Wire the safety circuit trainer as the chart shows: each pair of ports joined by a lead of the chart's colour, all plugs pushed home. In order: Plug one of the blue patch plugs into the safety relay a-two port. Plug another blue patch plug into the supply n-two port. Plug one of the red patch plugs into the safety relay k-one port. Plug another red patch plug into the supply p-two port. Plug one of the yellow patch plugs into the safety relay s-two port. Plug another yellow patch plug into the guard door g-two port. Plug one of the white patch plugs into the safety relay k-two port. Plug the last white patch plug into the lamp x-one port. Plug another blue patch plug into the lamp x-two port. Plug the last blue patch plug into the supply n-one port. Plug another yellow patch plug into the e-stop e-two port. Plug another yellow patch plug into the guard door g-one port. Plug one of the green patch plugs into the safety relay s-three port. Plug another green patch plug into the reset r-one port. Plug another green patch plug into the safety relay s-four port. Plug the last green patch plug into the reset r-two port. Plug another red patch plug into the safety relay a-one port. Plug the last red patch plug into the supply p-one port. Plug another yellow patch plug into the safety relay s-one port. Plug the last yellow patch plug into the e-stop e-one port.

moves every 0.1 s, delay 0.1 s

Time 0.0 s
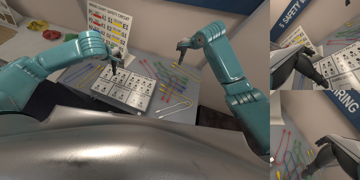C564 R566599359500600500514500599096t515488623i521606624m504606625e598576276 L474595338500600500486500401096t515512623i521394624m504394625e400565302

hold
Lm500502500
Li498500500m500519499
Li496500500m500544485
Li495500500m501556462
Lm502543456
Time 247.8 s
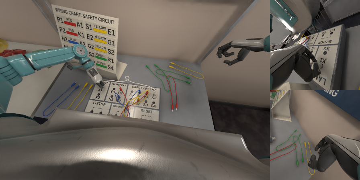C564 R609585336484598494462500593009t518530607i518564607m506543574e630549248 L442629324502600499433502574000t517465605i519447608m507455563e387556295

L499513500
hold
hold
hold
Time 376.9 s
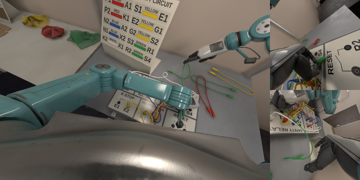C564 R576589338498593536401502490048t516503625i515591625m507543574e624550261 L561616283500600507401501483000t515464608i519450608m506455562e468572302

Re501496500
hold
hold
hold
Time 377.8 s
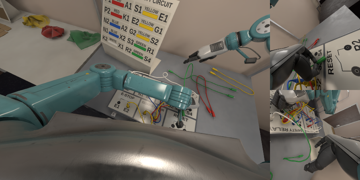C564 R577589338498593536401502490048t516503625i515591625m507543574e624549261 L561616283500600507401501483000t515464608i519450608m506455562e468572302

R515492491t500504494i500491487 Lt503496497i500500498m500500502
R523488484t500510487i500488483 Lt503502499i499491500m500501507
R529486478t500511483i501490486 Lt502506499i498487500m500502508
R531485475t500510487i501490494 L500499499t501507500i498487501m500501509
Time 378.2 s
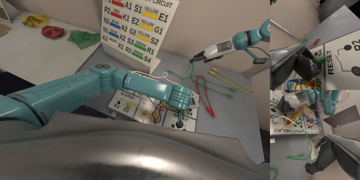C564 R582586334498593536401502490038t516509620i515580614m507543574e627547256 L561616283500600507401501483000t516464607i519448607m506456565e468572302

R531485473t501511493i502490499 L500497499t500506500
R530486472t501510498i501495500 L500494499t500502500i499497500m500500502
R528487473t502510499i501495499 L500493498m500500502
R521490479t500498499i500498499 L500493498i500501500
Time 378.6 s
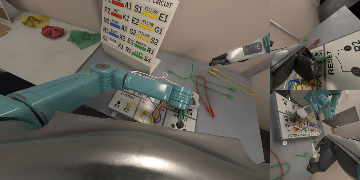C564 R596579323498593536401502490019t517522607i517569608m507543574e632542243 L561615283500600507401501483010t517471607i517435608m506457573e468571302

R514494485t499498499i500496498m500500498 L500494498
R508498492t499498500i500498500m499500500
R503499497t500502500
Rt501504500m500500501
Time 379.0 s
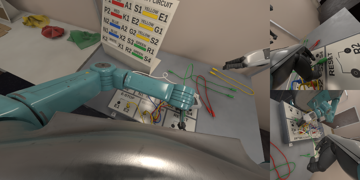C564 R602576316498593536401502490017t516523606i518566607m506543573e633538236 L561612282500600507401502483009t517470607i518436608m506457574e469571302

Rt501504500
Rt500502500i500498500
Rt500501500i500499500
Rt500501500i500499500
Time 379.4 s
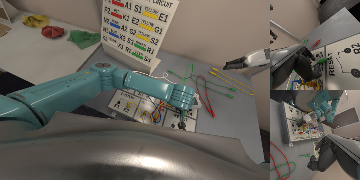C564 R602576316498593536401502490012t517527606i517565607m506543574e633538236 L561612282500600507401501483009t517470607i518436608m506457574e469571302

Ri500501500 L500501497499502500500
L501502494498505500500
L501504493498507500500
L502504492498508500500
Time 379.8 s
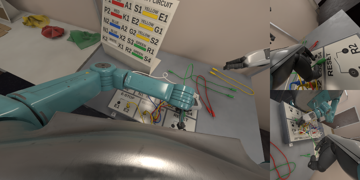C564 R602576316498593536401502490011t517528606i518566607m506543574e633538236 L561613280501600505401501488009t517470607i518436608m506457574e469571302

L501505491497509500500
L501505491497509500500
L501506493497507500500
L502506495498506500500
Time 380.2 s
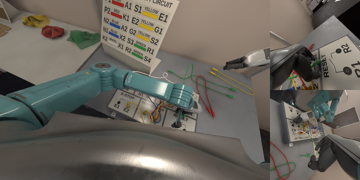C564 R602576316498593536401502490011t517528606i518566607m506543574e633538236 L561615277501600502400501501009t517470607i518436608m506457574e469571302

L501506496499504500500
L500505498499502500500
L500503499e500505497
hold
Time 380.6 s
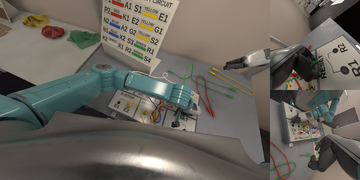C564 R602576316498593536401502490011t517528606i518566607m506543574e633538236 L562618275501600500400501505009t517470607i518436608m506457574e469572301

Lm500499500
hold
hold
hold
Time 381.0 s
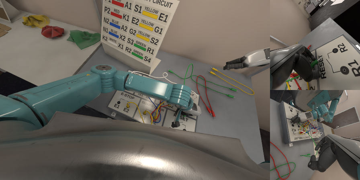C564 R602576316498593536401502490011t517528606i518566607m506543574e633538236 L562618275501600500400501505009t517470607i518436608m506456574e469572301

hold
hold
hold
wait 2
R497498500498501501500 L500501500t501495500i501505500
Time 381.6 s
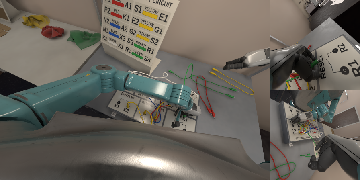C564 R602576316498593536401502490011t517528606i518566607m506543574e633538236 L562618275501600500400501505009t517470607i518436608m506456574e469572301

R494496499496502501500
R492495499495502501500 Lt500498500i500505500
R490495499494503501500 Lt500503500i501505500
R488495498493503501500 Lt500501499i500501499
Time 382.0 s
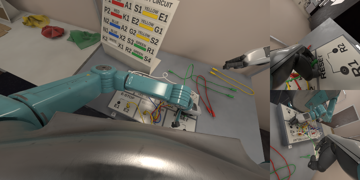C564 R600575316497595531400500492011t517528606i518566607m506543574e633539237 L562618275501600500400501505004t518467607i518440608m506456574e469573301

R486495498492503501500 L499500500t500497498i500503498m500500498
R485495498492504502500 L499495501t501493496i501504497m500500497
R485495498492504502500 L499490502501501500500t501493497m500500497
R485495498492503502500 L499488503503504499500t501493497i501506498m500500497
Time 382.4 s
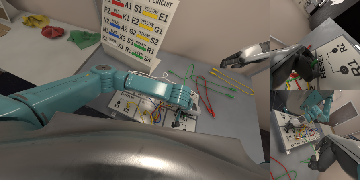C564 R595573314497598521400498497011t517528606i518566607m506543574e632540241 L561617275501600500400501505004t518467606i518442607m506456573e469572301

R485496498492503502500 L498488504506507497500m500500497
R485496498492503503500e498498509 L497486505509510495500m500500497
R485496497492503503500 L496484506511512494500t500493498i501506498m500500497
R485496497492503503500 L495484507511512493500m500500497
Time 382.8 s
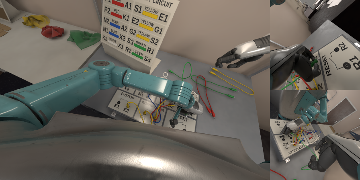C564 R588571313495599509400494502011t517528606i518566607m506543574e631540245 L561612277505600508401504515002t518466605i519443607m506456569e467569304

R485496498492503503500 L495484507510512493500i501507497m500500497
R484496498492503503500 L495484507510512492500
R485496498492503502500 L495484507510512492500m500500497
R485496497492503502500 L495485507509512492500
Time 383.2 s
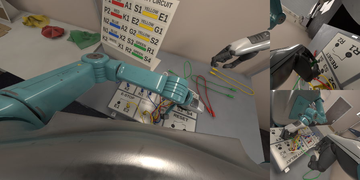C564 R581569311491600498401491508011t517528606i518566607m506543574e630540249 L559604280518596521406510534002t517466606i518443608m506456566e462565308

R485497497492503503500 L495485508509511491500
R485497497493503504500 L495486508508511490500
R485497498493503504500 L495486508507511490500
R485497498492503503500 L495486508507511490500
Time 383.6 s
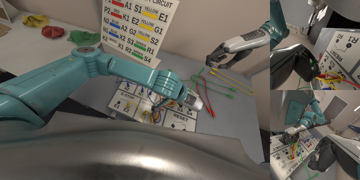C564 R575568310486598487402488514011t517528606i518566607m506543574e629541252 L558598284535589529415517551002t517466606i518443608m507456563e455561312

R486497498492503503500 L494486508507510490500
R485497497493502504500 L494486508506510490500
R485497497493502504500 L495486508505510489500
R485498497493503504500 L495486508504510489500
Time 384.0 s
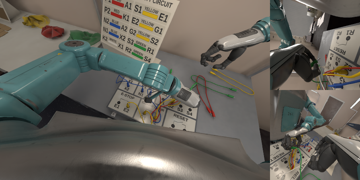C564 R568566308481595477403485519011t517528606i518566607m506543574e628542255 L556591287553579531427522565002t517466606i518443608m507456563e447557315

R485498497493503504500 L494487508504509490500
R486498497493502504500 L495487508504509489500
R486499497493502504500 L495487507503509489500
R485499497493502504500 L495487508502509489500
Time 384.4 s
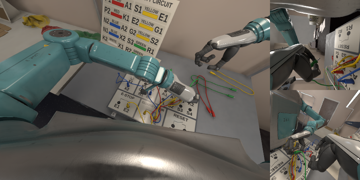C564 R562565307475591468405482524011t517528606i518566607m506543574e627544258 L554585291569567527442529576002t517466606i518443608m507456563e440549318

R486499496494502504500 L495487509502508489500
R489500496495502503500 L495486510502508489500
R492502498496501502500 L495487508501508489500
R494502498497501502500 L496490506500506492500
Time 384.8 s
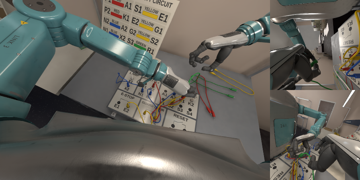C564 R556565305469586460406480529011t517528606i518566607m506543574e626545259 L553579294582554520457534583002t517466606i518443608m507456563e440531320

R495502498497501502500 L497494504500504495500
L499496502500502497500
hold
R499500500
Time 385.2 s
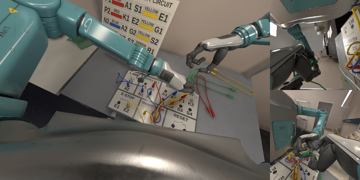C564 R553565304467584457407479530011t517528606i518566607m506543574e625546259 L552575296587547515466538586002t517466606i518443608m507456563e440526319

Lt502494497m500499499
hold
hold
hold
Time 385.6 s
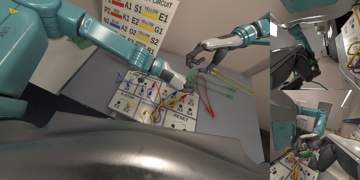C564 R553565304467584457407479530011t517528606i518566607m506543574e625546259 L552575296587546515466538586002t517466606i518443608m506455563e440526319

hold
hold
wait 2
R499503497500499498500
R497506495500498496500e500496502
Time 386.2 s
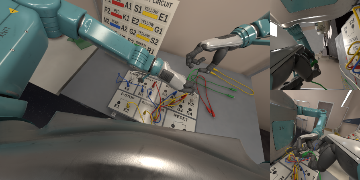C564 R553565304467584457407479530011t517528606i518566607m506543574e625546259 L552575296587546515466538586002t518466606i518443608m506455562e440526319

R494507493501497494500
R493506492501496493500
R493506491501497494500
R494506492501498496500
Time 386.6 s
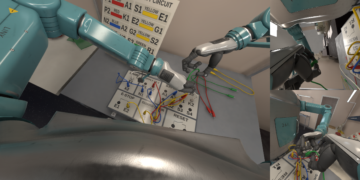C564 R551568301477587457404487525011t517528606i518566607m506543574e625545260 L552575296587546515466538586002t518466606i518443608m506455562e440526319

R495506493
R496506494
R498504497
L500500500
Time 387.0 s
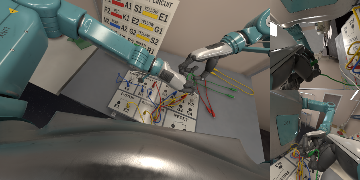C564 R549571298479588457404489524011t517528606i518566607m506543574e625545260 L552575296587546515466538586002t518466606i518443608m506455562e440526319

Rm500501501
Lt501495499i501507496
hold
Rm499500501
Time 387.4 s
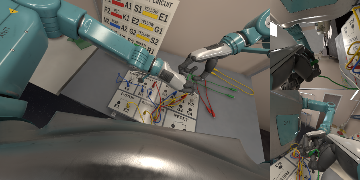C564 R549571298479588457404489524012t517528606i518566607m506544574e625546260 L552575296587546515466538586002t519466606i518443608m506455562e440526319

hold
hold
Rm500500501 Lt500493498
hold
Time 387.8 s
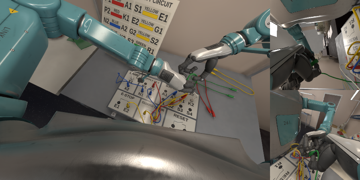C564 R549571298479588457404489524012t517528606i518566607m506544575e625546260 L552575296587546515466538586002t519466606i519444607m506455562e440526319

Rm501500500
hold
hold
hold
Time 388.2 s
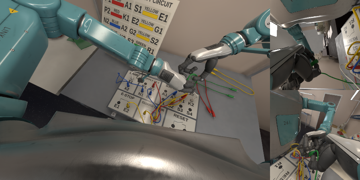C564 R549571298479588457404489524012t517528606i518566607m506544575e625546260 L552575296587546515466538586001t518466607i519444607m506455562e440526319

hold
hold
hold
hold
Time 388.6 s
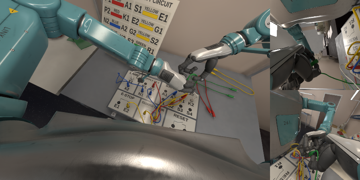C564 R549571298479588457404489524012t517528606i518566607m507544575e625546260 L552575296587546515466538586001t518466607i519444607m506455562e440526319

R500500499t500501500i500499500
R499500499t500505500i500495500 Lt501492496
hold
Ri501495500
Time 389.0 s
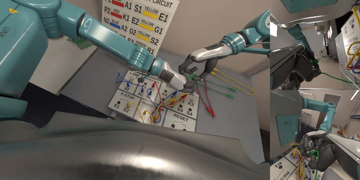C564 R549571298479588457404489524008t517530606i518564608m507544575e625546260 L552575296587546515466538586001t518466607i519444607m506455562e440526319

Ri501495500
Ri501495500
Rt500502500i500495500
Rt500503500i500495500
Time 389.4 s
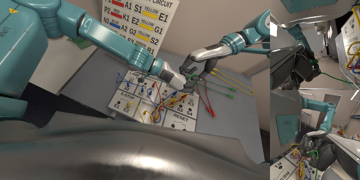C564 R549571298479588457404489524002t517533606i519558608m507544575e625546260 L552575296587546515466538586001t518465606i519444607m506455562e440526319

Rt501503500i500501500
Rt501503500
Rt501503500
Rt500503500
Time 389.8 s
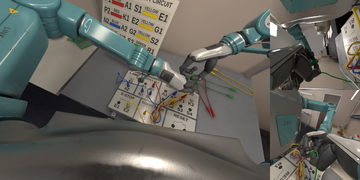C564 R549571298479588457404489524000t518537606i519558608m507544575e625546260 L552575296587546515466538586001t518465606i519444607m506455562e440526319

Rt500503500
Rt499495500i499503500
Rt500493500i499504500
Ri499504500
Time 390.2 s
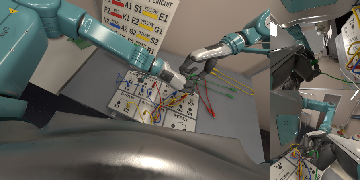C564 R549571298479588457404489524000t518537606i518560608m507544575e625546260 L552575296587546515466538586001t518465606i519444607m506455562e440526319

Ri500502500
hold
R500499500
R500498501
hold
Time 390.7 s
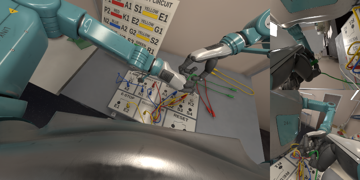C564 R549571298479588457404489524006t518532606i518562608m507544575e625546260 L552575296587546515466538586001t518465606i519444607m506455562e440526319

hold
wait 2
Rt500505500i501495500
hold
Ri500495500
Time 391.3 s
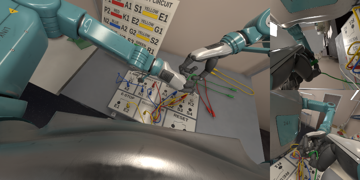C564 R549570298479588457404489524003t518534606i519560608m507544575e625545260 L552575296587546515466538586001t518465606i519444607m506455562e440526319

Ri500495500
Ri500495500
Rt500501500i501495500
Rt500502500i500500499
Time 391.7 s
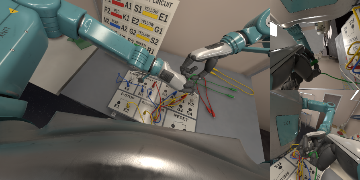C564 R549570298479588457404489524000t518537606i519555608m507544575e625545260 L552575296587546515466538586001t518465606i519444607m506455562e440526319

Rt500503500
Rt500504500
Rt500504500
Rt500504500
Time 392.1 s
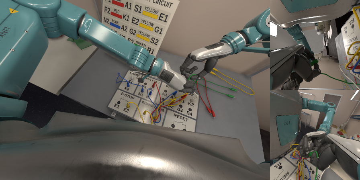C564 R549570298479588457404489524000t518540607i519556608m507544575e625545260 L552575296587546515466538586001t518465606i519444607m506455562e440526319

Rt500504500
Rt500504500i500499500
Rt500501499i500497499
Rt501505496i501493497m500500497
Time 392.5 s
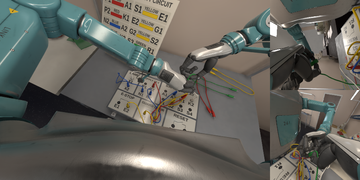C564 R549570298479588457404489524000t517542607i518558609m507544575e625545260 L552575296587546515466538586001t518465606i519444607m506455562e440526319

Rt501507495i502491495
Rt501506496i501493496m500500497
Rm500500497
Rm500500497
Rt501507496m500500497
Ri501493496m500500497
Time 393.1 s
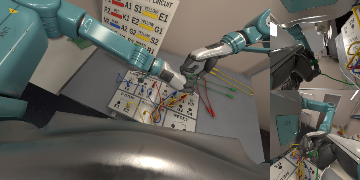C564 R549570298479588457404489524000t517541607i518557608m507544570e625545260 L552575296587546515466538586001t518465606i519444607m506455562e440526319

Rm500500497
Ri501492496m500500497
Ri502492496m500500497 Lt501496499i501503499
Rt501508495m500500497 Lt499500500i500501500
Rm500501498 Lt500501500i500499500
Ri501491495m500501498 Lt500502500i500499499
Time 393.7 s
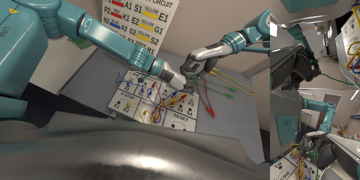C564 R549570298479588457404489524000t518541607i519557608m507544565e625545260 L552575296587546515466538586002t518466607i519443608m506455562e440526319

Lt501503501i500498499
Rt501509495 Lt500503500i500498500
Lt500505501i499494500m500501504
Rt501509494 Lt499502499m500502507
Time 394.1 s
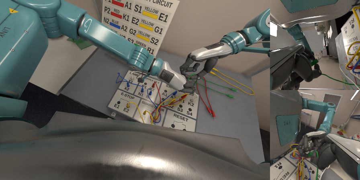C564 R549570298479588457404489524000t517541607i518557608m507545563e625545260 L552575296587546515466538586006t519469607i518441607m506455562e440526319

Lm500501508
Ri502490495 Lm500501507
L497499499m500500502
R500499500t502510494i502490494 L493496499m500500503
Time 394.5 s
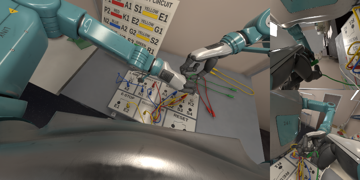C564 R549570298479588457404489524000t517541607i518557608m507545563e625545260 L552575296587546515466538586010t518471606i518436607m507457570e440526319

L485493500m500500503
L476493502500499501500
R501503498501498499500 L471494505500495504500
R503508496504495498500 L470496508499492506500
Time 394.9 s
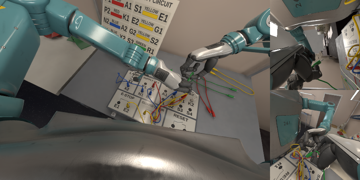C564 R549570298479588457404489524000t518542606i519556608m507545563e625545260 L545573296587547515465538586010t518471606i518435607m507457574e434523319

R506514493507492497500 L471497509498490508500
R508518490509490497500 L471499511498489508500
R508521488511488497500 L471500512498488508500
R508522489512488497500 L471500512497488508500
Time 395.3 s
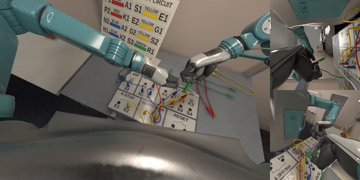C564 R551576295486592464401491513000t518542606i519556608m507545563e626546258 L532572300579556526449535579010t518471606i518435607m507457574e418522316

R508522489512488498500 L472500513497489508500
R508522489512487498500 L472501513497489508500
R508522490512487499500 L472502514496488508500
R507523490512487499500 L472502514495488508500e473506485
